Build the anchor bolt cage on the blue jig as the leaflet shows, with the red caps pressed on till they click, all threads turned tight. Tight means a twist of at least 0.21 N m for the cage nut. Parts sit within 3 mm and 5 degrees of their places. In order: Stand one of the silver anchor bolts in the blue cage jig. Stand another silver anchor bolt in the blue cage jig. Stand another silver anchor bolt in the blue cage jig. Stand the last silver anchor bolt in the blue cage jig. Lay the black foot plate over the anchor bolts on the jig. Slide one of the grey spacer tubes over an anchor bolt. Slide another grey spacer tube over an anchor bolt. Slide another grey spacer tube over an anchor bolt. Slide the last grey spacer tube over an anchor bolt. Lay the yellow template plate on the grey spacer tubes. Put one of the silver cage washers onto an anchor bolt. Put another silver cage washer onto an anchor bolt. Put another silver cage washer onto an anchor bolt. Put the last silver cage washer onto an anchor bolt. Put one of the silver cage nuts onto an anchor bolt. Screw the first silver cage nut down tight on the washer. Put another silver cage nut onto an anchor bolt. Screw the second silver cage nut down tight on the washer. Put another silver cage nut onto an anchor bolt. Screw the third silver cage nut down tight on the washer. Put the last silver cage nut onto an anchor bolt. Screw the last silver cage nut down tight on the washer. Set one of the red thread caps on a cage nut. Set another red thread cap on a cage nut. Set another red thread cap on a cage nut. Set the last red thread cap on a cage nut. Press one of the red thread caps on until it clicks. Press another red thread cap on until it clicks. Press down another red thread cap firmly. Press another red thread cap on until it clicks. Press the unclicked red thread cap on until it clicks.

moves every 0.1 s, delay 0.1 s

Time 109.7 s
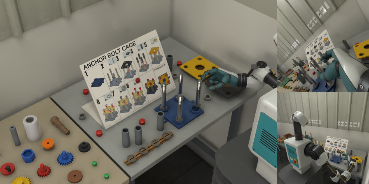C541 R570770580416516448445480581040t515520625i524574625m506575626r490540566l479539559e662756516

R504484505509494486500
R504483505511494484500
R503481505512494484500
R502481503512494484500
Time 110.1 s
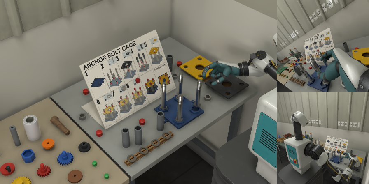C541 R572766582426538445435481574040t515520625i524575625m506575626r490540566l479539559e663753520

R501480503513494485500
R500481501513494485500
R497481499513493486500
R495481497514493486500
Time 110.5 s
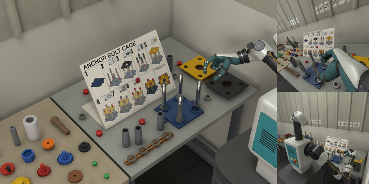C541 R573760583440561448426484566040t515520625i524575625m506575626r490540566l479539559e661750524

R493481496515493486500
R492482494515494487500
R490482492515494487500
R490484491516494488500
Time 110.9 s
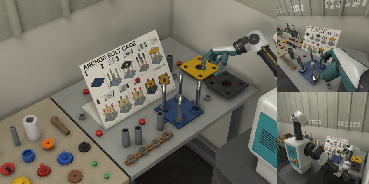C541 R571754582457579457418486556040t515520625i524575625m506575626r490540566l479539559e653750527

R488486490516493488500
R487489489516493489500
R486492488516493489500
R486496487517494490500
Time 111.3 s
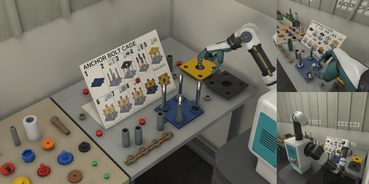C541 R568750580473592472412488545040t515520625i524575625m506575626r490540566l479539559e640753527

R486499487518494490500
R487502487517494491500
R489504488516494492500
R492506490514495494500
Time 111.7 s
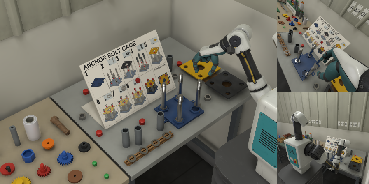C541 R563751576488599495407490534040t515520625i524575625m506575626r490540566l479539559e619757518

R494510493509497496500
R495513494504498498500
R496510496
hold
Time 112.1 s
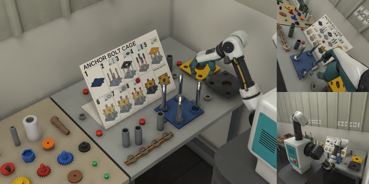C541 R561755574491600503405491531040t515520625i524575625m506575626r490540566l479539559e614759512

hold
hold
R499506499
R499514499500500499500
R500522499
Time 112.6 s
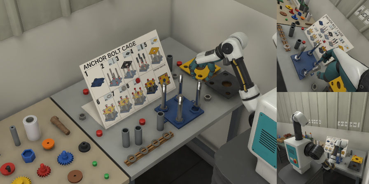C541 R560758574491600503405491531040t515520625i524575625m506575626r490540566l479539559e614760510

R500523499
R500524499
R500522499
R500517498
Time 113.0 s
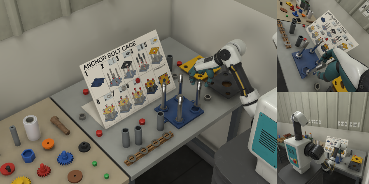C541 R560767574492600503405492531040t515520625i524575625m506575626r490540566l479539559e617762506

R500511498
R499505498
R499502499
hold
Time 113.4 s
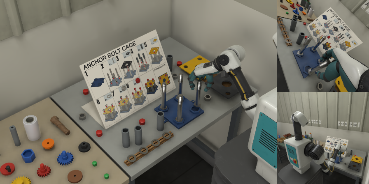C541 R561772574492600503405492531040t515520625i524575625m506575626r490540566l479539559e617763505

hold
hold
Rt502516500i497492501m498490501
Rt502521500m498491502
Rt502518499i498491500m498490500
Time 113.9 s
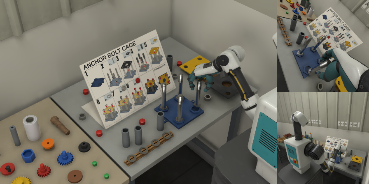C541 R560772574492600503405492531035t515523625i523573626m505572626r490540566l479539559e617763505

Rt501511498i499491499m500489498
Rt501511497i499489498m500488497
Rt501516495i499488498m501487497
Rt501521492i500487497m501487496
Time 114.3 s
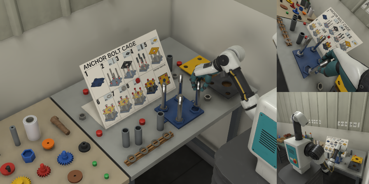C541 R560772574492600503405492531012t517536625i521564626m504562627r490540566l479539559e617763505

Rt500524491m501487495
Rt499526490m501488495
Rt498528488m501489495
hold
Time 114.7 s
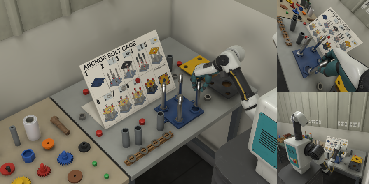C541 R560772574492600503405492531010t518536625i522563627m504559627r490540566l479539559e617763505

hold
R500494498500499500500
R500491497500497501500
R499490496501496501500
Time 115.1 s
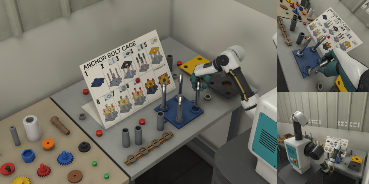C541 R561771574492600502405492530010t516537625i523563627m504561628r490540566l479539559e618763505

R498492495501495501500
R497494494500494501500
R497494493500493501500
R497496493500493501500
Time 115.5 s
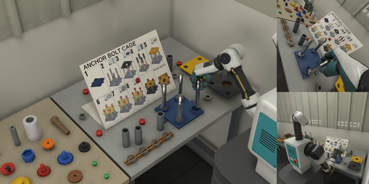C541 R560770572490600502403490523010t516537625i523563627m504561628r490540566l479539559e618763506

R498497493501494501500
R498498494501495501500
R498498494500495501500
hold
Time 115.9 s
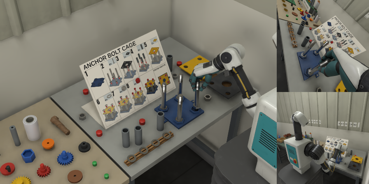C541 R559769570489599502402489515010t516537625i523563627m504561628r490540566l479539559e619763506

hold
hold
R500497498501503501500
R500497498501505501500
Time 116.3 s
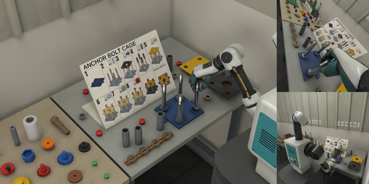C541 R559770570489599502402489513010t516537625i523563627m504561628r490540566l479539559e619763507

R500500497500506501500
R499501498500505501500
R499501498500504501500
hold
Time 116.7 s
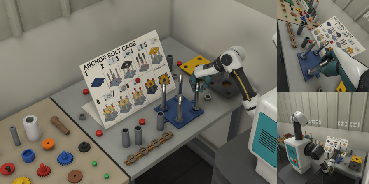C541 R559770570488599503403487520010t516537625i523563627m504561628r490540566l479539559e619764504

R500498499
hold
hold
R500497499501502500500
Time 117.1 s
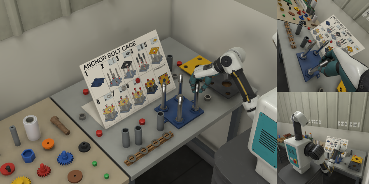C541 R559771570487599503403487522010t516537625i523563627m504561628r490540566l479539559e619764503

R500497499501504500500
R499500498501504500500
R499504498
R500507498
